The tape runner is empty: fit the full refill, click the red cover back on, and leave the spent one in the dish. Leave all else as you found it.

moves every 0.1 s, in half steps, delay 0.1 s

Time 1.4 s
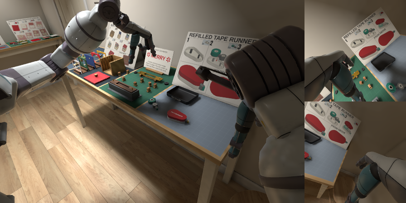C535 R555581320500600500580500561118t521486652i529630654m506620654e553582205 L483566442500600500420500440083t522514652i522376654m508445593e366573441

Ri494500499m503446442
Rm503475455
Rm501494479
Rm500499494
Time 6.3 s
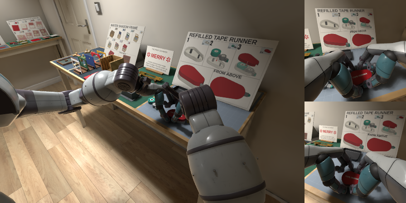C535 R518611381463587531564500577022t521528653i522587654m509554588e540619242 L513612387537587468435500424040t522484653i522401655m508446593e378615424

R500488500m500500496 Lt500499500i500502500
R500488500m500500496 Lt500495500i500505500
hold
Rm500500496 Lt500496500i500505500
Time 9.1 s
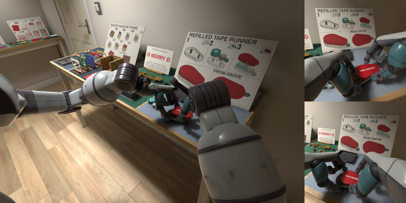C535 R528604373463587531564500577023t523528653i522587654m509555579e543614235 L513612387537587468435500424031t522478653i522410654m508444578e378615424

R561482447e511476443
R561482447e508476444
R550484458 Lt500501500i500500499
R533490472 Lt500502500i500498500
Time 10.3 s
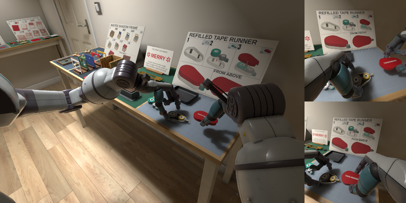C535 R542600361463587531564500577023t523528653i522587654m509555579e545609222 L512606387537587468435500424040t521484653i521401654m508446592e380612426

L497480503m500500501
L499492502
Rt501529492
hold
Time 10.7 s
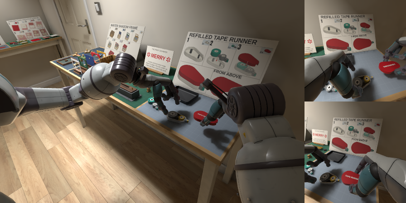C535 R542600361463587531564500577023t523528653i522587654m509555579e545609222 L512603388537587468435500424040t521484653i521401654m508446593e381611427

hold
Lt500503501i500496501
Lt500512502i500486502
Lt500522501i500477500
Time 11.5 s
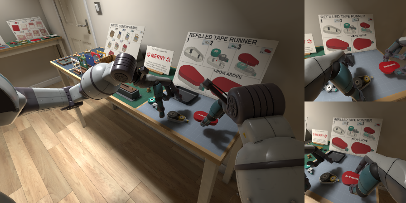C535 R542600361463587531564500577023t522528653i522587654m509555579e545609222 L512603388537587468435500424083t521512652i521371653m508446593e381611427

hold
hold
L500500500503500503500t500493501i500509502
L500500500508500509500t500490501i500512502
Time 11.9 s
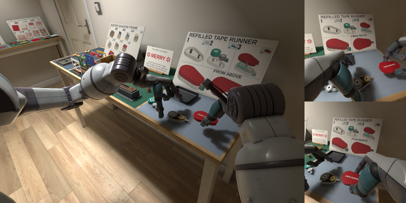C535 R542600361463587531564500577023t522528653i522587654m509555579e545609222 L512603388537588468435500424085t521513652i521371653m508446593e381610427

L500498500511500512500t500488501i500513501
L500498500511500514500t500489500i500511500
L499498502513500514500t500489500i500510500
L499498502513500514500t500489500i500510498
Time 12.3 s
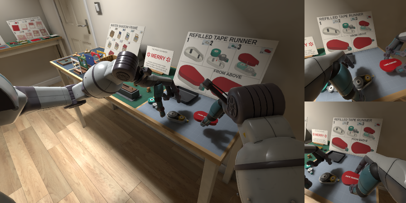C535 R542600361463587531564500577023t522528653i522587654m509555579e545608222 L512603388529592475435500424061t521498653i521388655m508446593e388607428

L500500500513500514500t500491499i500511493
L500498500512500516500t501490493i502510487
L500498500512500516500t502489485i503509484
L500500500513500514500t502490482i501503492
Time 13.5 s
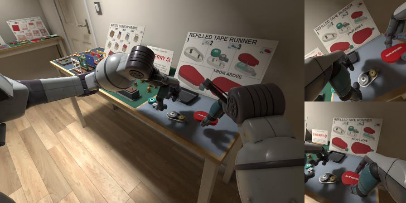C535 R542600361463587531564500577023t522528653i522587654m509555579e545609222 L510603390501600500435500424023t524473634i525413634m508446592e406593432

Li499496501m500500501
hold
L500502500t500501500
L506510495500496500500e505486504
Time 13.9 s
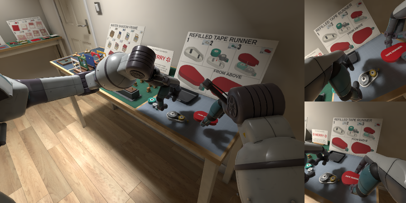C535 R542600361463587531564500577023t522528653i522587654m509555579e545609222 L510603390500600500435500424026t524474634i525409635m508446593e406593432

L510520488500494500500e510472507
L513528483500492500500e517472505
L515534484500492500500e518480503
L512530489500494500500e510492501
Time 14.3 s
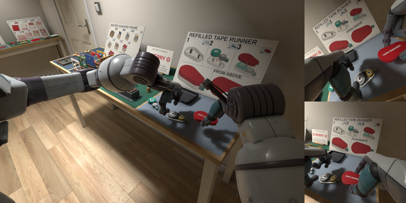C535 R542600361463587531564500577023t522528653i522587654m509555579e545609222 L513609387500600501440501420026t524475634i525409635m508446593e409588433

L504524495
L499522498
L498520499
hold
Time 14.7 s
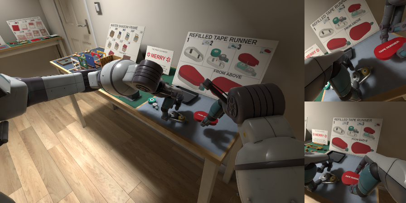C535 R542600361463587531564500577023t522528653i522587654m509555579e545608222 L513613386500600501440500420026t524475634i525409635m508446593e409590433

L502504501
R500500500 Lt500498500i500502500
L500500500t500495500i501505500
Lt500495500
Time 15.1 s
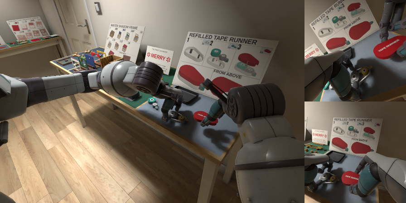C535 R542600361463587531564500577023t522528653i522587654m509555579e545608222 L513614386500600500440500420024t524473634i525412635m508446593e409590433

Lt500496500i501505500
Lt500499500i501505500
Lt500499499i500503499m500500499
Lm500500498
Lt500496498i500504498m500500497
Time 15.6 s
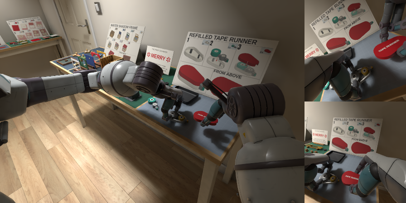C535 R542600361463587531564500577023t522528653i522587654m509555579e545608222 L513614386500600500440500420020t524471634i526415635m508446592e409590433

Lt500495499m500500497
Li501506499m500500497
Lt500495498i501506498m500500496
L500500500t500494498i501507498m500500496
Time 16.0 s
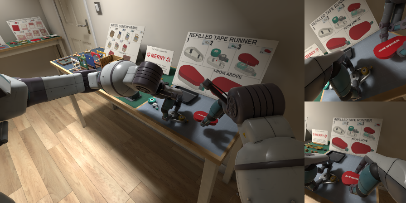C535 R542600361463587531564500577023t522528653i522587654m509555579e545608222 L513613386500600500440500420020t524470634i525415635m508445587e409590433

L500492500m500500496e503486505
L500480500t500493497i501508497m500500496e505470510
L500468500e506454514
L501462502t501492497i502509497m500500497e505440518
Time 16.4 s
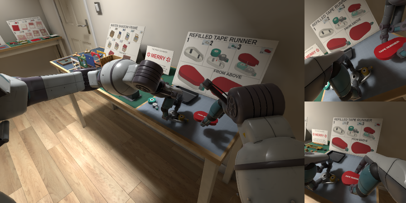C535 R542600361463587531564500577023t522528653i522587654m509555579e545609222 L513611386500600501440501420020t524470634i525415635m508445583e410584435

L503458520e491434522
L504456543498504501500t501491497m500499497e478448518
L507452569498506501500t500490497i501511496e461462518
L507452588500508500500t501491497i501510496e453468517
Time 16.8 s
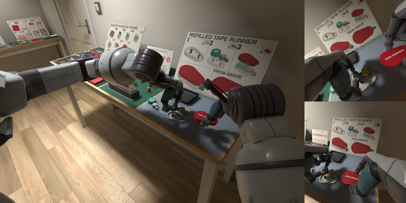C535 R542600361463587531564500577023t522528653i522587654m509555579e545608222 L514601395499600500438500421020t524470634i526415636m509445579e406573439

L508456598501508498500e449470516
L510468601500508500500t501489496i502511496e452476513
L511482603500510500500t501488495i502512495e451484511
L511498605501510498500t500486495i502514495e455498505
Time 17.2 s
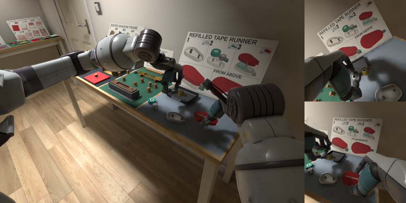C535 R542600361463587531564500577023t522528653i522587654m509555579e545608222 L516593416499600500433499426020t525470634i525415636m509444579e396568441

L510520601501508498500i502514494m500500501e462518501
L508534592501508498500t501485495i503515494
L505534568501506498500
L504524543501504498500t502484494i503516493
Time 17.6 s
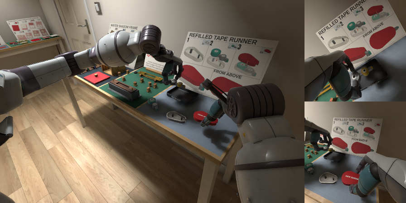C535 R542600361463587531564500577023t522528653i522587654m509555579e545609222 L518598434499600500429499429020t524470634i526415636m509444580e390570442

L501514519
Lt501486495i502514494
Lt501490496i501510496m500500498
Lt501491497i501509497
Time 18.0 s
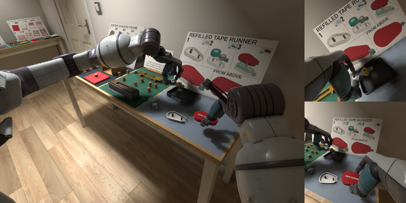C535 R542600361463587531564500577023t522528653i522587654m509555579e545608222 L518600438500600500428500430020t524470634i526415636m508444580e388571442

L502502499m500500499
L509506492
L517512484500502500500
L526522476
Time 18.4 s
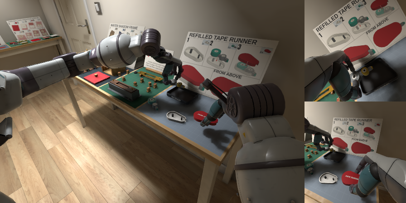C535 R542600361463587531564500577023t522528653i522587654m509555579e545608222 L519601437500600500428500430020t525470634i525415636m509444578e390572441

L533530472500502500500
L526530476
L515528486501502498500
L506526495e501506498
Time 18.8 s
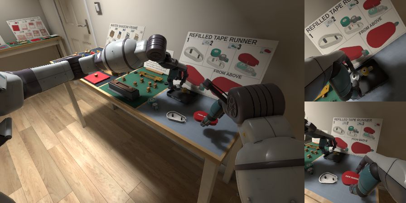C535 R542600361463587531564500577023t522528653i522587654m509555579e545608222 L525607431500600500427500432020t525470634i525415636m509444578e395576440

L501526498
L500522500
L500520500t500493497i501507497
L499512502t500498499i500502499
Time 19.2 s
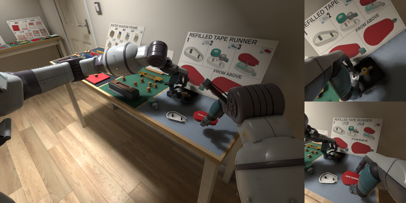C535 R542600361463587531564500577023t522528653i522587654m509555579e545608222 L526612431500600500427500432020t525470634i525415636m509444578e394577440

Lt500501500i500499500
hold
Lt500502500i500499500
Lt500502500i500498500
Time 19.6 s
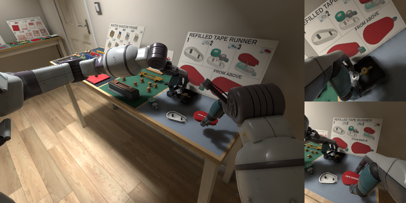C535 R542600361463587531564500577023t522528653i522587654m509555579e545608222 L525613431501600500427501432022t524472634i525414636m509444578e394578440

Lt500503500i499497500
Li499497500
Lt500502500i499497500
Li500498500
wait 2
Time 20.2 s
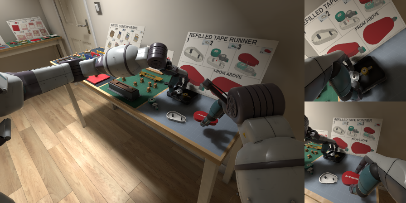C535 R542600361463587531564500577023t522528653i522587654m509555579e545608222 L525613431500600500427500432026t524474634i525411636m509444578e394577440

L500484500
L498468499t501503500i500496500m500500502
L488456497500504500500t500501500i499498500m500501507
L473452492499508502500t500499500i500499500m500500507
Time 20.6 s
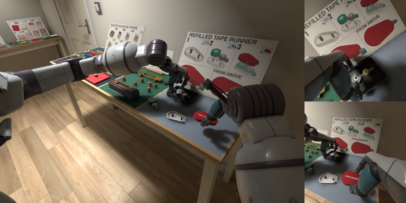C535 R542600361463587531564500577023t522528653i522587654m509555579e545608222 L525607431500600500426500433029t525476634i525408636m509445581e394576440

L448446487500516500500m500500507e449468512
L424448482500524500500i500501500m500500507
L404460478500528500500m500501506
L399478476498530501500m500501504
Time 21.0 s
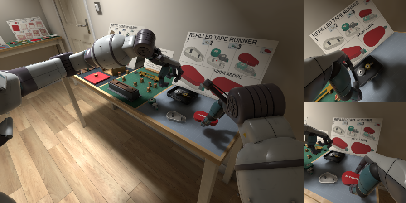C535 R542600361463587531564500577023t522528653i522587654m509555579e545609222 L507596427501600501415501447026t525474634i525409636m508446591e378570442

L403510475498532501500m500500502
L411534478498530501500e389484488
L432538484498522501500e414484487
L457526489498512501500
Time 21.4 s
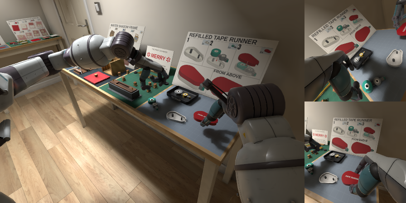C535 R542600361463587531564500577023t522528653i522587654m509555579e545609222 L491601423500600501407501463026t525474634i525409636m508446592e356566440

L481516494498506501500
hold
hold
hold
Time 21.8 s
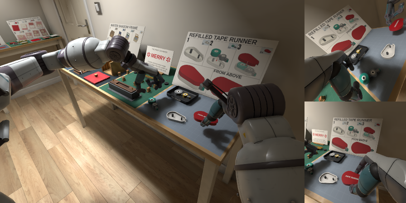C535 R542600361463587531564500577023t522528653i522587654m509555579e545608222 L489603422500600500406500465026t525474634i525409636m508446592e353566440

L502510492
L505522485
L509534478
L511538478
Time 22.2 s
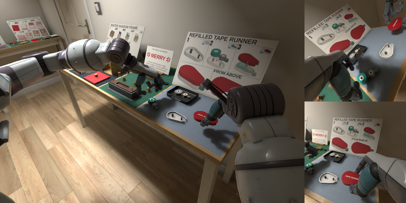C535 R542600361463587531564500577023t522528653i522587654m509555579e545608222 L490607419500600500406500465026t525474634i525409636m508446593e354568440

L506536485
L502528492
L501522498
L500518500
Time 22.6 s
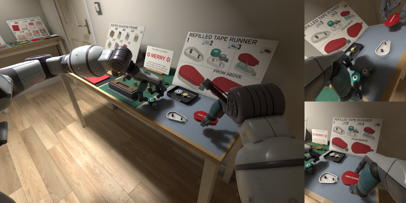C535 R542600361463587531564500577023t522528653i522587654m509555579e545608222 L491614417500600500406500465026t525474634i525409636m508446593e355571439

L500512500
hold
hold
Li500502500
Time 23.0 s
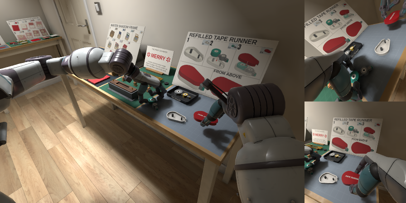C535 R542600361463587531564500577023t522528653i522587654m509555579e545608222 L491615417500600500406500465026t525474634i525409636m508446593e355571439

Li501506500
hold
Li501506500
Li500502500
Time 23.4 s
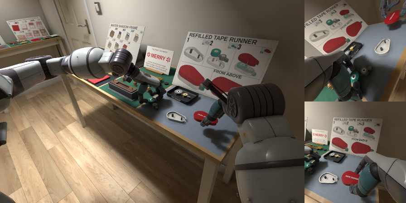C535 R542600361463587531564500577023t522528653i522587654m509555579e545608222 L491615417500600500406500465023t525474634i526416636m508446593e355571439

Lt500494498i501504498m500500499
Lt500489497i501508496m500501496
Lt501486496i502512495
Lm500500496
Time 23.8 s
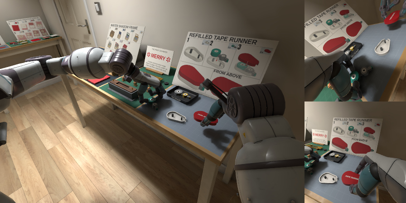C535 R542600361463587531564500577023t522528653i522587654m509555579e545608222 L491615417500600500406500465020t524472633i525416635m509446589e355571439

Lm500500496
Lt500492497i501509497m500500496
Lm500500496
Lm500500496
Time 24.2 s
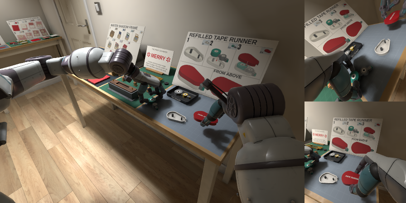C535 R542600361463587531564500577023t522528653i522587654m509555579e545608222 L491615417500600500406500465020t525471634i525415635m509446584e355571439

L500498500m500500496
L500490500
L500480500m500499497
L500472500
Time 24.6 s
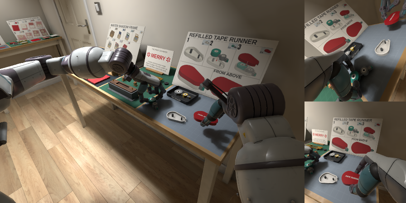C535 R542600361463587531564500577023t522528653i522587654m509555579e545608222 L491612417500600500406500465020t525471634i525415635m509445579e355571439

L501466498
L507462492500494500500e515486506
L513462485500486500500
L521462473500478500500
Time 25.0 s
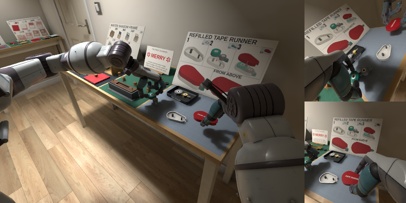C535 R542600361463587531564500577023t522528653i522587654m509555579e545608222 L492604415500600500409500459020t525471634i525415635m509445579e359569440

L527462464500470500500t501491497i502511496m500499500
L531466459500466500500t500489496i502512495
L530472461500468500500t501487495i503514494
L523482471501476502500t501485495i503516494
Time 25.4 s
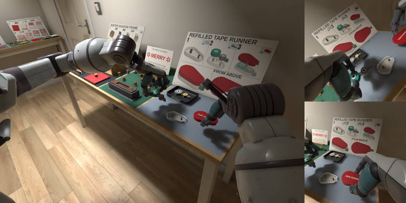C535 R542600361463587531564500577023t522528653i522587654m509555579e545608222 L499598407501600499421500439021t525471634i526415636m509444579e374571442

L516490480501482502500t501484494i503517493
L514496479500482500500t501483493i502518492
L518498476500480500500t501487495i502514494m500500499
L521506471502476501500t501490496i502511496e566506495
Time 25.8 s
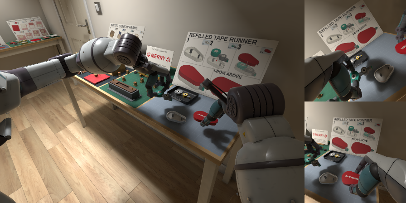C535 R542600361463587531564500577023t522528653i522587654m509555579e545608222 L502597402501600499430500428021t525471634i525416636m509444578e385572442

L524512468501472502500t500488496i502513495e573506494
L521514473499476502500t501486495i502515494e563512492
L513510483500484500500t501484494i503516493
L507506492t501483493i503518492
